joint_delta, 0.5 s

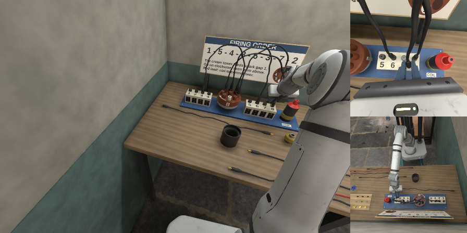R joints 18 29 90 11 29 -27, 719 -186 129, 53 -7 -84, 0 -100 8, 13. Torso joints 362. Base. Camera 5 167 599, 72 15 -68, 21 -98 0

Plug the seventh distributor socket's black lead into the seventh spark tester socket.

R485503521568398528487 B500500500
